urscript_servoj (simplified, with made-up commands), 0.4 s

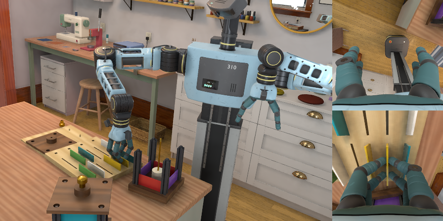R joints 85 73 -103 114 -99 74 69, 411 -310 45, 0 0 -100, -90 44 0, 2, tips 19 -9 131, 19 9 131, -19 9 131, -19 -10 131. L joints 101 53 -76 122 -72 105 -18, 370 169 277, 0 0 -100, 0 -100 0, 112, tips 19 66 131, 19 -66 131, -19 -66 131, -19 66 131. Torso joints 722. Base. Camera 1513 147 712, -90 -24 -36, -28 96 8
right: servoj([1.4837, 1.2659, -1.8033, 1.9957, -1.7290, 1.2927, 1.2060])
right: rq_move(251)
right: set_thumb([0.019, -0.009, 0.131])
right: set_index([0.019, 0.009, 0.131])
right: set_middle([-0.019, 0.009, 0.131])
right: set_ring([-0.019, -0.010, 0.131])
left: servoj([1.7593, 0.9245, -1.3333, 2.1300, -1.2608, 1.8339, -0.3106])
left: rq_move(0)
left: set_thumb([0.019, 0.066, 0.131])
left: set_index([0.019, -0.066, 0.131])
left: set_middle([-0.019, -0.066, 0.131])
left: set_ring([-0.019, 0.066, 0.131])
set_torso([0.722])
set_base([0.000, 0.000, 0.0000])

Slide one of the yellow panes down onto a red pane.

right: servoj([1.4958, 1.2729, -1.7935, 2.0051, -1.7181, 1.3110, 1.2050])
right: rq_move(255)
right: set_thumb([0.019, 0.009, 0.121])
right: set_index([0.019, -0.019, 0.114])
right: set_middle([-0.019, -0.018, 0.115])
right: set_ring([-0.019, 0.016, 0.115])
